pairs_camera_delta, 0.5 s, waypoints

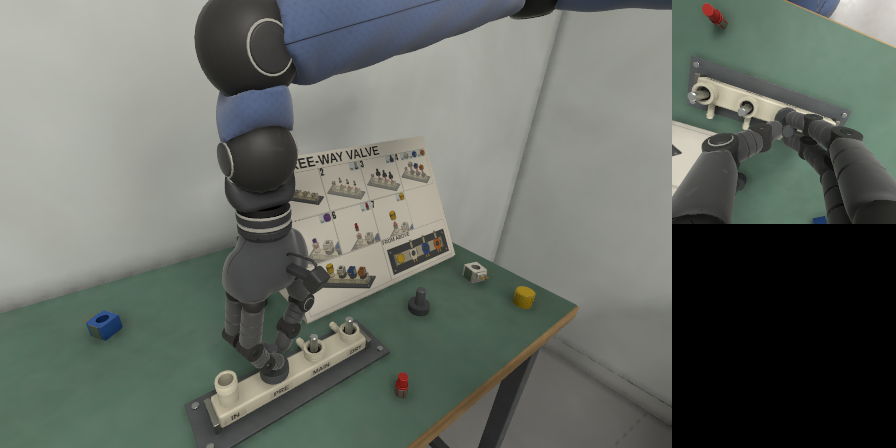R -83 165 460, -2 89 45, -64 34 -69, 1, tips 0 -13 175, 15 12 178, -15 10 178. Base. Camera 439, 2 -89 -45

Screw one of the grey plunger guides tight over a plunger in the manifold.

position x=+2 y=+2 z=-4 rotation rx=-1.2 ry=+48.1 rz=+24.5 grip=-1 thumb thumb_x=+0 thumb_y=+10 thumb_z=-5 index index_x=+0 index_y=-10 index_z=-4 middle middle_x=+0 middle_y=-9 middle_z=-4 | base forward=+0 left=+0 turn_left=+0.0
